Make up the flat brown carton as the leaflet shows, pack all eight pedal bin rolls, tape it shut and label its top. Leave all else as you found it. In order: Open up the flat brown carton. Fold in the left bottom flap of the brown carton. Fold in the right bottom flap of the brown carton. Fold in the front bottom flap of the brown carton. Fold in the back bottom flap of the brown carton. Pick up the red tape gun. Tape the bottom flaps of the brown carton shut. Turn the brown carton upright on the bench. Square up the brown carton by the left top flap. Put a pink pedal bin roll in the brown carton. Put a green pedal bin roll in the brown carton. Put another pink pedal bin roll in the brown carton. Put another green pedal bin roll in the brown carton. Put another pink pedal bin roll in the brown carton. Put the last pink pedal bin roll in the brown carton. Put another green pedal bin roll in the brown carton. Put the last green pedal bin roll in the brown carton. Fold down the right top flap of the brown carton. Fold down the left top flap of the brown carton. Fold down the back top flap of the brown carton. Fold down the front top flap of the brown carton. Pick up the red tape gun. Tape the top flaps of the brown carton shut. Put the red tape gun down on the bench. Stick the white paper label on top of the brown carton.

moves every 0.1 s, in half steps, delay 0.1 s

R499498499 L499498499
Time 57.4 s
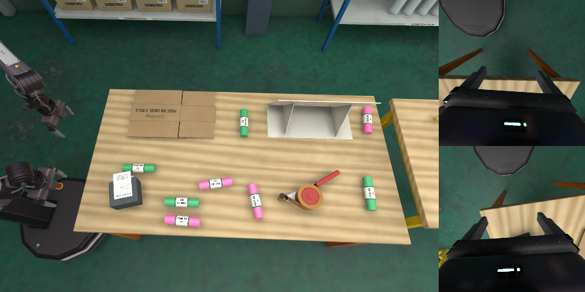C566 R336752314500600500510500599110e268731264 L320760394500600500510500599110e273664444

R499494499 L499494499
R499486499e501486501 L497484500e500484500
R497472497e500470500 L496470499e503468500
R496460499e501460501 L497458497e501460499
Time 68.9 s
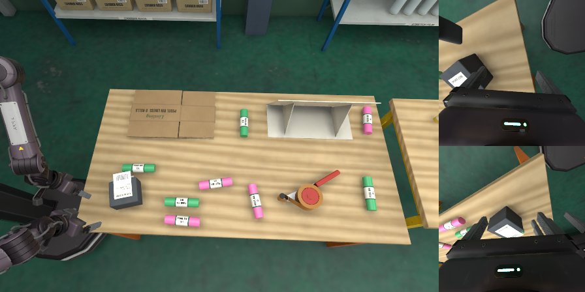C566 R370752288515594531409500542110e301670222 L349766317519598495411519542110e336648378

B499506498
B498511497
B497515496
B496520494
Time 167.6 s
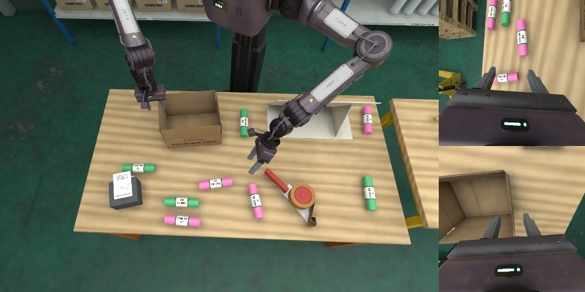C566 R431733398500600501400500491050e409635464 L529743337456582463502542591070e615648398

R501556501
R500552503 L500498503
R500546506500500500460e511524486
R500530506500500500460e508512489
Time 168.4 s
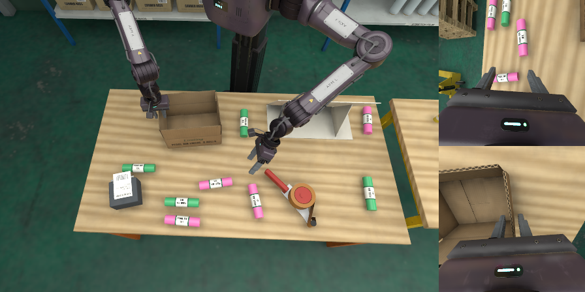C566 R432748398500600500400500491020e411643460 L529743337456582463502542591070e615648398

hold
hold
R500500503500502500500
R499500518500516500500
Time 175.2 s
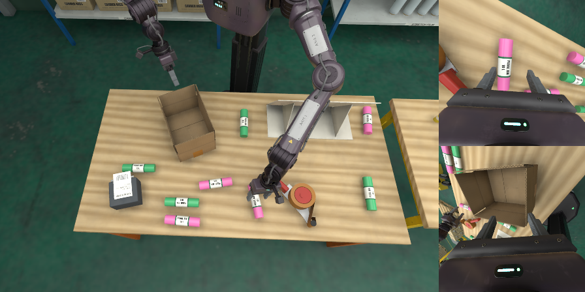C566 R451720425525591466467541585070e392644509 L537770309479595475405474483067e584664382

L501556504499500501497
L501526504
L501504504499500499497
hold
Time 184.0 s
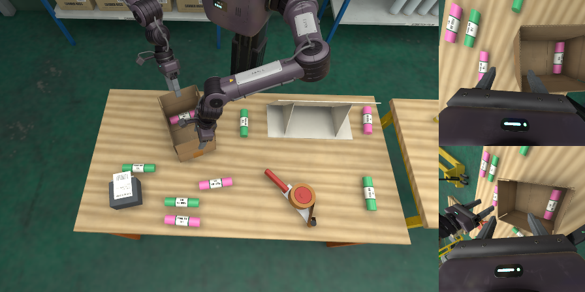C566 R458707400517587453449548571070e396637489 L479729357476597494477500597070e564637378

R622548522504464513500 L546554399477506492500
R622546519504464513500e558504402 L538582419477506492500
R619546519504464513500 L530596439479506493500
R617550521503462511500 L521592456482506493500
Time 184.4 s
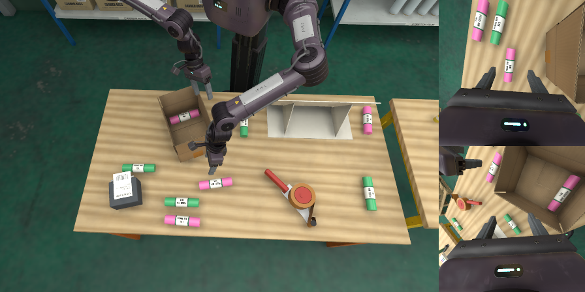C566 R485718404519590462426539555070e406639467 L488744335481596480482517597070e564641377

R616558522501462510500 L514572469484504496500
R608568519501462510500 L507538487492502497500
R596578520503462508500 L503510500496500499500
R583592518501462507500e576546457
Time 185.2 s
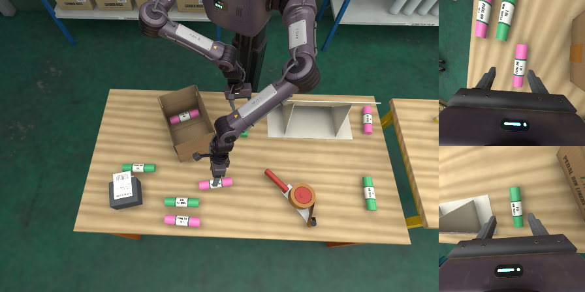C566 R526753410524594477404526507070e442655440 L492757329483594472485526595070e559649377

R504510504500496500500 L499498504
hold
hold
R499498501
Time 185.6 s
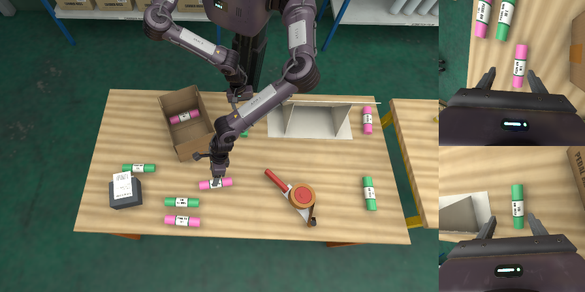C566 R527757410525595479403526503070e445657439 L491757329483594472485526595070e559650377

hold
R499498501 L500498503
R497498500 L497498503
hold
hold
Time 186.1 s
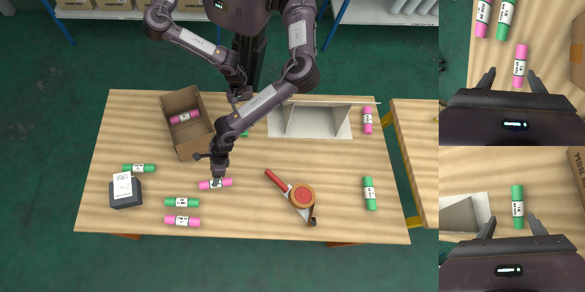C566 R527757410525595479403526503070e445657439 L491757329483594472485526595070e559650377

hold
R507536501500502500497 L506534503500500500497
R514574497e525560506 L508572503
R514594494e523582517 L508596503500502500500e475572511
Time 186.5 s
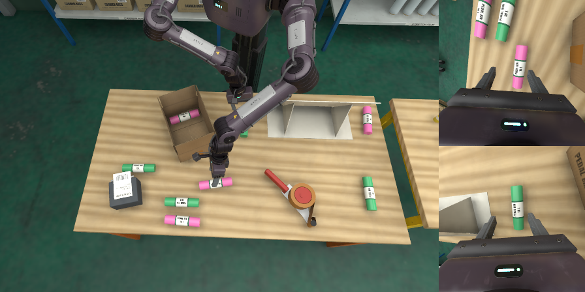C566 R527760410524595479403526504070e446659439 L491760329484595472485526595070e558651378

R510598496499502499497e518592527 L504596501e470578518
R504582501e513580530 L503582503499500501497
R499556504500500500497e509558525 L500554503
R499528504 L501526504499500499497
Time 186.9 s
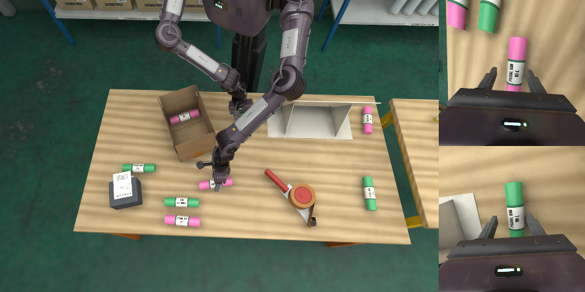C566 R530780408524595478404526505064e450677444 L493781329483595472486525596065e553666381

R499508504499500501497
L500500503499500501497
R500500500499500499497
L501500501500500500497
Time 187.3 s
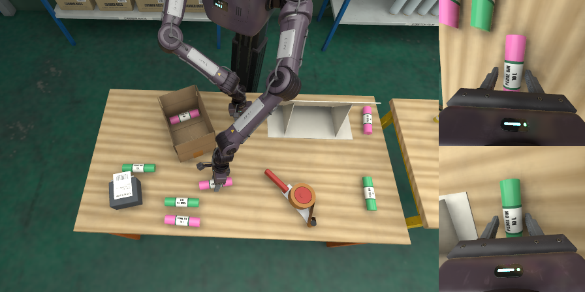C566 R530784409524595478403525505058e451681446 L493784329483595472486526596058e551669382

R499498501500500500497
L501498501499500499497
R501498501500500500497
L500498503500500500497
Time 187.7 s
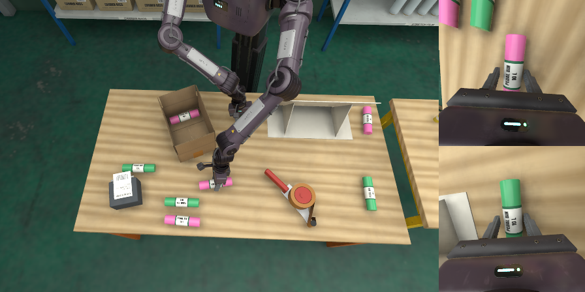C566 R530784408524595478403525505052e451681446 L493784329483595472486526596052e551669382

R500498503500500500497
L500496503499500501497
R499498504499500499497
L499496501500500500497
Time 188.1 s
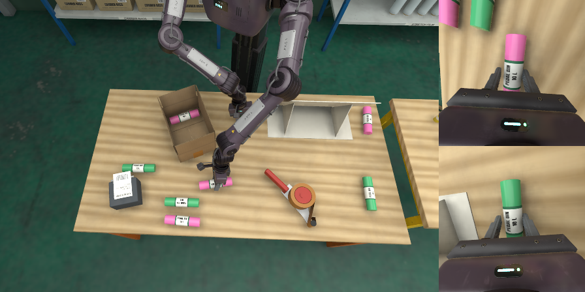C566 R530784408524595478403525505046e451681446 L493784329483595472486526596046e551669382

R499500501500500500497
L500498503499500499497
R500498503500500500497
L500498503500500500497
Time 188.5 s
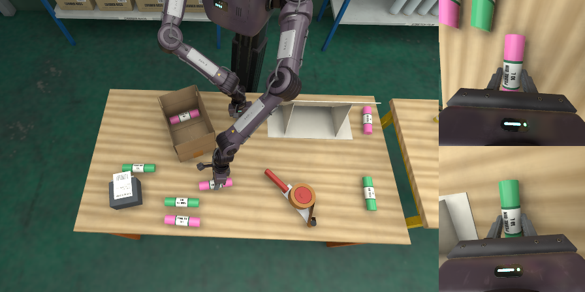C566 R530784408524595478403526505040e451681446 L493784329483595472486526596040e551669382

hold
L500496503500500500497
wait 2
R500492503 L500494503
R500466503 L500476503
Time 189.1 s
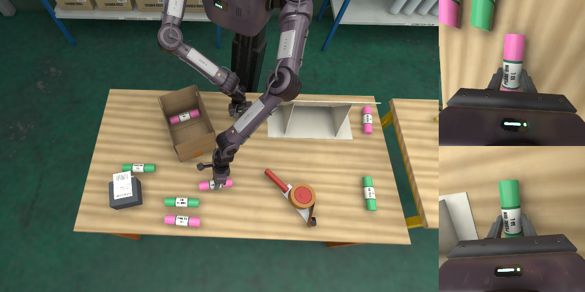C566 R530784408524595478403526505039e451681446 L493784329483595472486526596039e551669382

R499436501500504500500 L500454503
R492402497501518499500 L500440503
R480380492501532499500 L500440506
R473370487500542500500 L499462504
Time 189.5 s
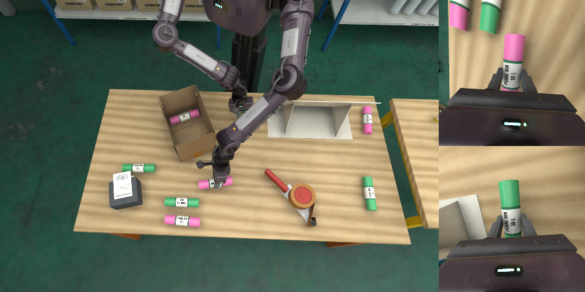C566 R529771408523595477404526511039e446676445 L493776329483595472486526596039e555663380

R467368485500546500500
R455374478499546499500e476446490 L500498503
R439384468497548497500e469418489
R415410458497548497500e456406499
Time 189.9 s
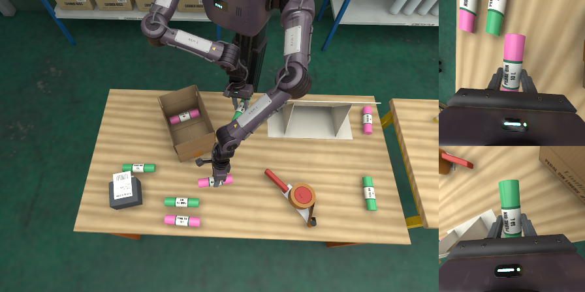C566 R521742404515594470413527541039e440666443 L493772329483595472486526596039e556660379

R394438448496546496500e445418516
R382464442494546494500e439442527
R378482438493546493500e441472534
R377490437491546494500
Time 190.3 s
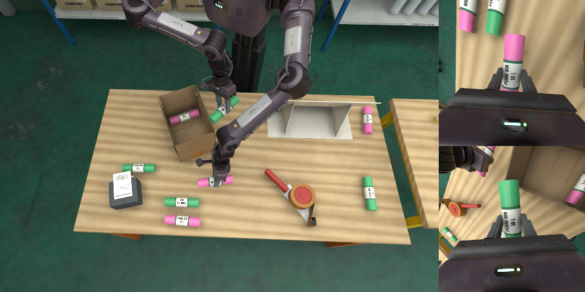C566 R499728392506593463434532568039e428649446 L493772329483595472486526596039e556660379

R380494440489544494500
R398496449489538494500
R419496462493528496500
R455496480496516499500
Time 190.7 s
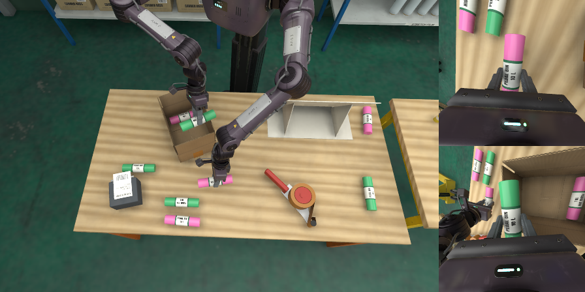C566 R474727378498590456462540583039e418649454 L493772329483595472486526596039e556660379

hold
hold
hold
hold
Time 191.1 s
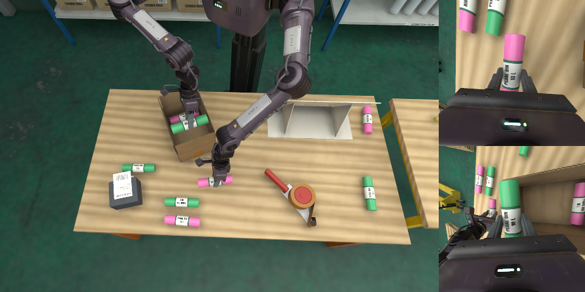C566 R468727376495589455468542585039e416649455 L493772329483595472486526596039e557660379

hold
hold
hold
hold
R500532503
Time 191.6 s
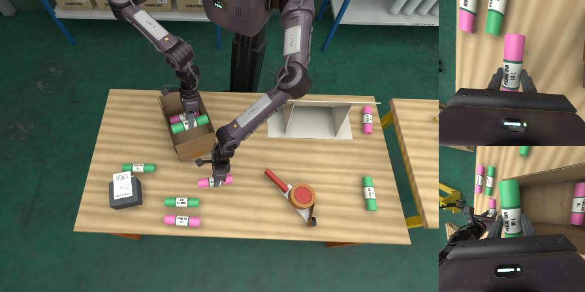C566 R468727376495589455468542585039e416649455 L493772329483595472486526596039e556660379

R500570503
R499602501e513550496
R499618501e516554496
R500624503e521558496
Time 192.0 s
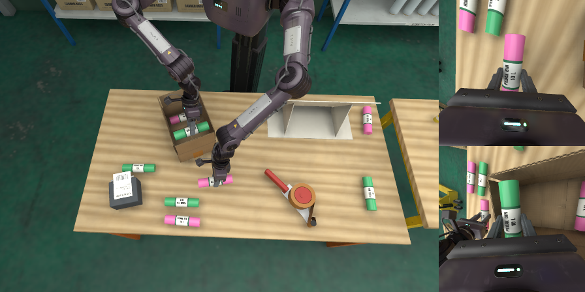C566 R468744375495589455468541585039e418656454 L493772329483595472486526596039e557660379

R501624504
R500618506
R500604506
R500578506
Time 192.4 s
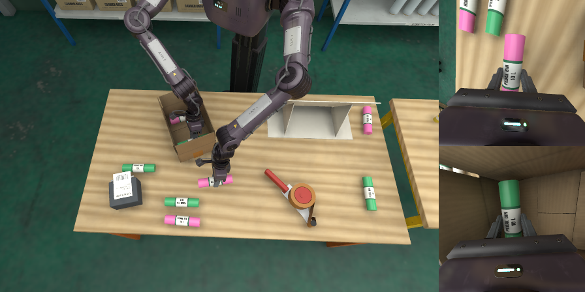C566 R468772375495589455468541585039e424669454 L493772329483595472486526596039e557660379

R499554504499498499510
R500526503
hold
hold
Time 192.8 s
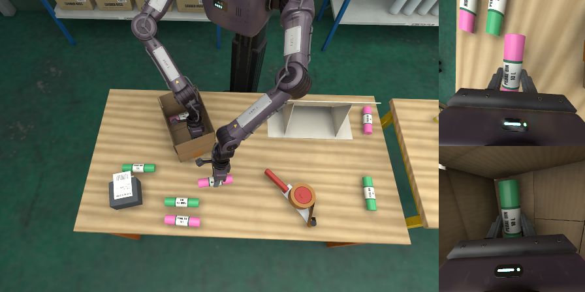C566 R468781375496589454467542585044e428676454 L493772329483595472486526596039e557660379

R500500506
R500484506
R500462506e490478496
R497434503e482464496
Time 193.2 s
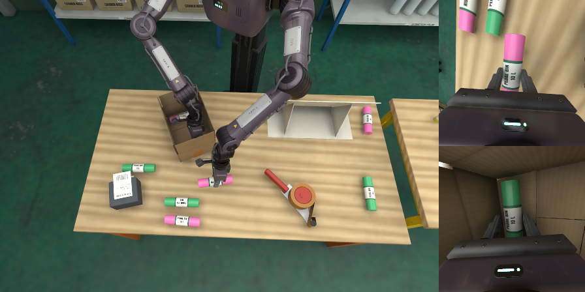C566 R468779375496589454467542585049e427676454 L493772329483595472486526596039e557660379

R499414504e476458499 L500490506
R500394503e475450500 L496462513501498501500
R499380501e477446500 L492428520504496501500
R499374501e479444501 L487398530506494503500
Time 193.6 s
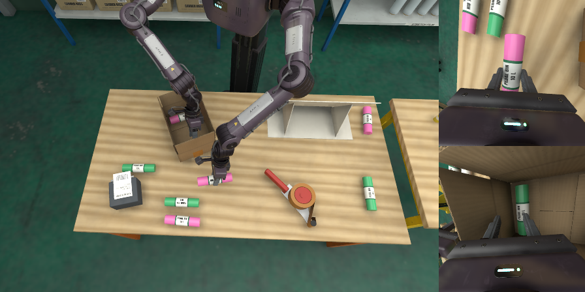C566 R468758375496589454467542585049e421666454 L492766330483595473485525596039e558658378

R494376506500498503521e480440503 L485380538508492503500
R475382517499494507500 L480376548510492501500
R452392528497490508500 L473384561510492501500
R427416543497488508500 L461406582508492503500
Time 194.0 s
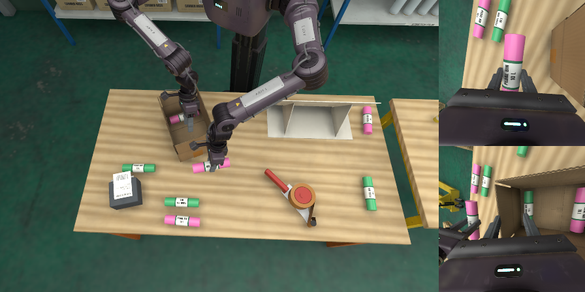C566 R464732377494588453463542583049e415652457 L488741339482596478479518596039e565645377

R405444555497488508500 L449430602508492503500
R394470561497488508500e437478598 L442458615510494501500
R393486563497488508500e444488605 L441480622510492501500
R393494563497490508500e454494612 L441492625510492501500e442500504
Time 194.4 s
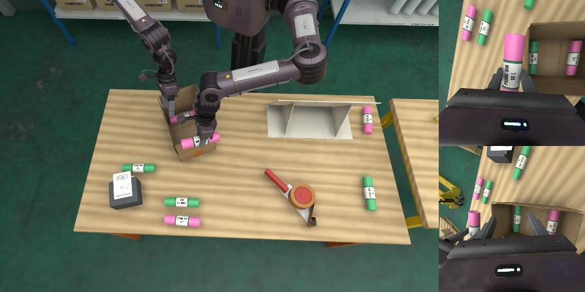C566 R443721389493586450453541578070e401644475 L477728361482597483473511596039e562639378

R393498563497490508500e464500616 L442494623510492501500e436502507
R394498561497488508500e475502616 L444492622510492501500e429506512
R393500563499488510500e486504613 L447494619510494501500e428510516
R393498563497490511500e498508607 L454496603508494503500e436512516
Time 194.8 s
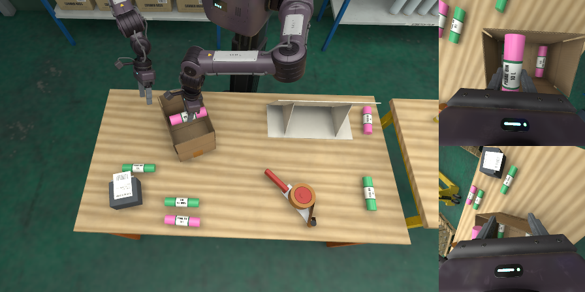C566 R419721403492585448443539573070e393643502 L464727389481598489467504594039e548639379

R394500561497490508500e505506600 L463498579507494501500e446506517
R396502560497488508500 L483498542e470502510
R400504558497488511500
R417508550499492510500 L504498499
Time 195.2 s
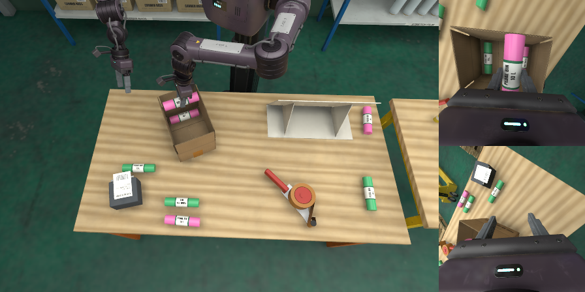C566 R394721417491583445435537566070e394645525 L457727403481598492464501593039e537641382

R436508538499494507500
R465504521
R490500507
hold
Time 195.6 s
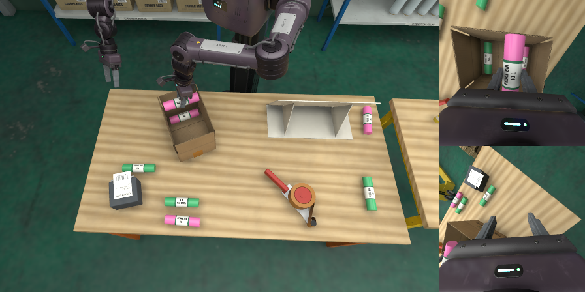C566 R382723424489582444431535563070e396646535 L457727403481598493464500593039e537641382

hold
hold
hold
R506498500 L504498501
R507496499 L506498500
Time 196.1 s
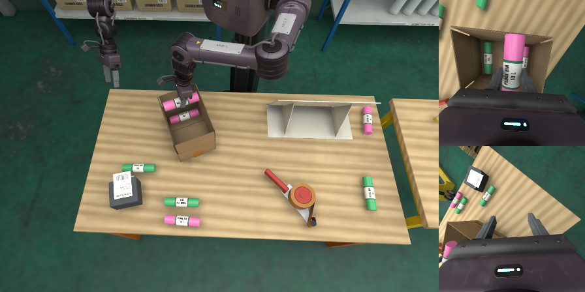C566 R382723424489582444431534564070e396646535 L457727403481598493464500593039e537641382

hold
hold
R503498500
hold
L504508501
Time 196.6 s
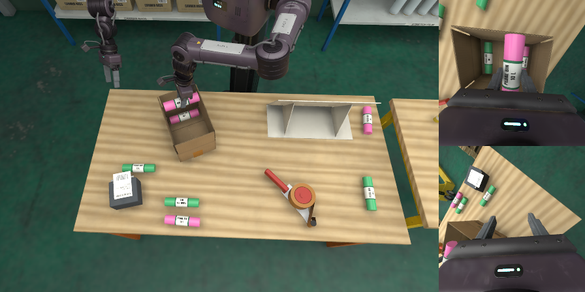C566 R383723423489582444431534564070e396646535 L458727402481598493464500593039e538641382

L506540503
L507576504
L507606504
L504622501500502503500
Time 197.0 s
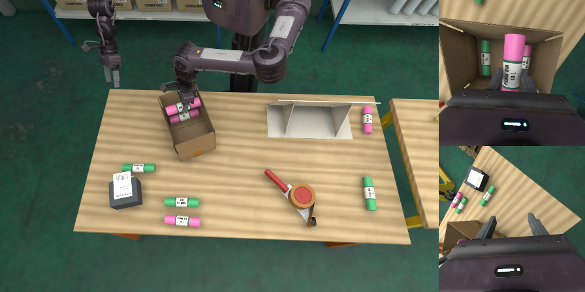C566 R383723423489582444431534564070e396646535 L458739403481598493464500593039e537646382

L504628501
L504626501
L503616503500500500500
L503602503
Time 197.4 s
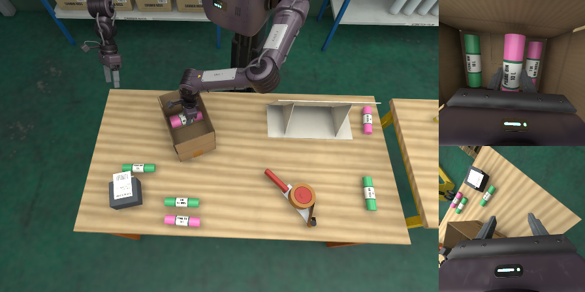C566 R383723423489582444431534564070e396646535 L459768403481598493465500594039e534661385

L504576501
L503548500499500501510
L501520501
hold
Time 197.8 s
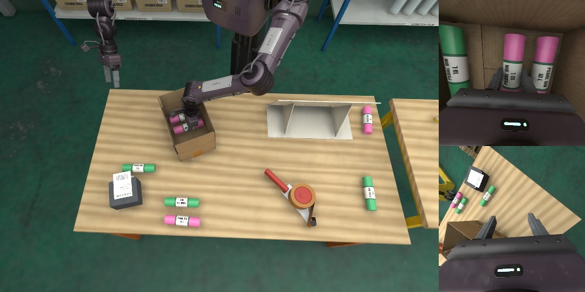C566 R383723423489582444431534564070e396646535 L458783403481598493465500594039e531672390

hold
hold
hold
R508498491 L501492499
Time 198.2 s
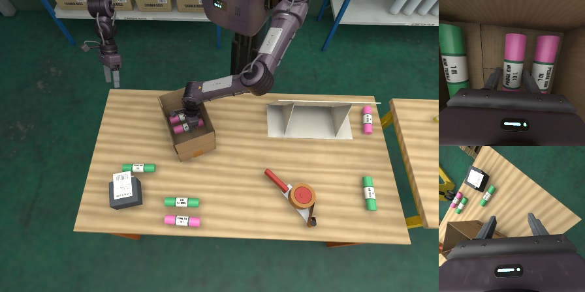C566 R383723423489582444431534564070e396646535 L459783403481598493465500594049e531672390

R527498465504504499500 L503476500
R545498435508508494500 L503456500e499472490
R561498408510510493500 L503434500
R568498392511510491500 L501414499
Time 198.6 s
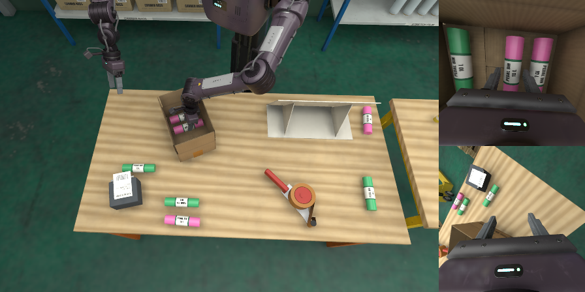C566 R389723413490585448435534568070e394645525 L459776403481598492465501594049e532669388

R573498389513512490500e505486347 L503394500e504472490
R573498392511512491500e522486347 L503380503e513436482
R572496391511512494500 L504374501500500503500
R570496392513514493500 L508376497500500506521
